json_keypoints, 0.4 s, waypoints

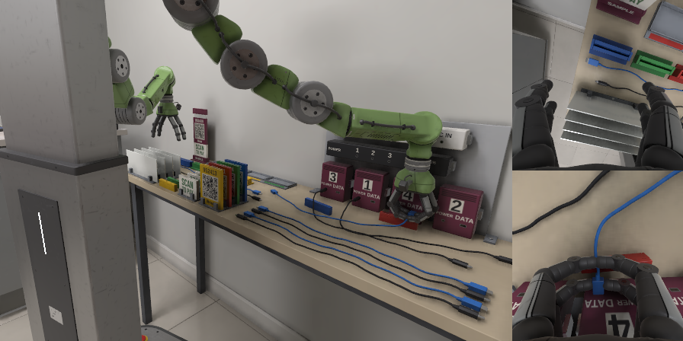R 418 -662 22, 7 -1 -100, 27 96 1, 0, tips 18 -6 129, 18 4 129, -18 14 129, -18 -14 130. L 557 341 144, 2 1 -100, 1 -100 -1, 126, tips 18 74 147, 18 -74 147, -18 -74 147, -18 74 147. Base. Camera -488 -655 367, 86 45 -26, 47 -88 2
{"right": {"points": [409.7, -660.6, 141.6, 415.6, -671.6, 21.9, 421.0, -652.4, 22.0], "thumb": [18.3, -5.8, 128.6], "index": [18.4, 3.7, 128.8], "middle": [-18.4, 14.1, 129.3], "ring": [-18.4, -13.9, 129.9]}, "left": {"points": [554.6, 340.2, 264.2, 558.4, 268.4, 143.5, 556.6, 414.5, 144.9], "thumb": [18.4, 74.0, 146.6], "index": [18.4, -74.1, 146.5], "middle": [-18.4, -74.1, 146.5], "ring": [-18.4, 74.1, 146.5]}, "base": [0.0, 0.0, 0.000]}

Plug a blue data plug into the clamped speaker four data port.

{"right": {"points": [414.7, -661.8, 144.7, 421.3, -673.4, 25.0, 426.6, -654.1, 25.1], "thumb": [18.3, 10.2, 116.6], "index": [18.4, -21.3, 107.8], "middle": [-18.4, -12.9, 109.3], "ring": [-18.4, 14.1, 108.9]}, "left": {"points": [556.1, 339.8, 263.7, 559.6, 268.0, 143.0, 557.7, 414.1, 144.5]}}
